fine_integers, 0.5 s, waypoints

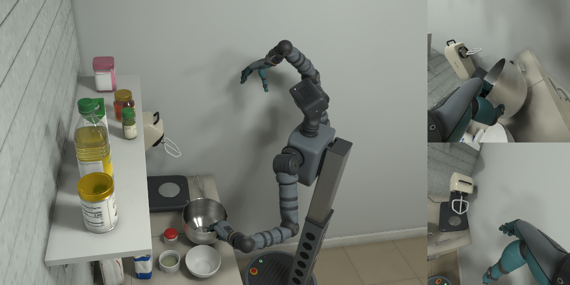R 319 55 641, 0 0 -100, 100 0 0, 96, tips 15 -12 123, 21 106 124, 4 106 125, -13 107 122, -28 104 102. L 209 450 107, 49 -1 -87, -77 47 -43, 0, tips 16 -41 121, 20 -55 122, 4 -55 121, -12 -60 122, -28 -63 110. Camera -338 1407 1422, 43 -68 -59, -82 -56 6
31906,5479,64124,22196,22229,-36,9600,1492,-1201,12307,2112,10563,12425,393,10631,12533,-1256,10666,12163,-2816,10435,10224,20929,44965,10654,-13765,23055,-3635,0,1645,-4071,12088,1982,-5518,12224,411,-5501,12092,-1238,-5951,12158,-2796,-6294,10953

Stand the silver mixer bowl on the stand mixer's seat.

31981,5412,64126,22207,22230,-11,9600,1492,-1200,12307,2112,10562,12425,393,10631,12533,-1256,10666,12164,-2816,10434,10224,21040,44911,15308,-13709,22966,-3741,0,1959,-7209,10435,2003,-3816,11710,408,-4972,12027,-1243,-5411,12176,-2696,-5794,10853
